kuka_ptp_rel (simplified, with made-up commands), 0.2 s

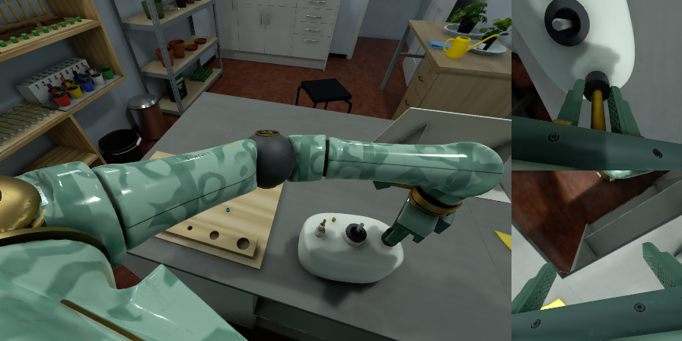R joints 87 78 -90 144 -132 104 -146, 305 -290 189, 0 0 -100, 0 100 0, 110. L joints 79 -7 -76 65 104 -118 10, 498 -78 153, 1 0 -100, 99 -13 1, 30. Torso joints 312. Base. Head 35 47. Camera 140 45 597, 56 39 -74, 57 -82 0

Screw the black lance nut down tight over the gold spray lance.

L: PTP_REL {A1 -0.13, A2 0.04, A3 -0.02, A4 0.06, A5 -0.31, A6 0.22, A7 -0.10}
L: GRIP(0.0)
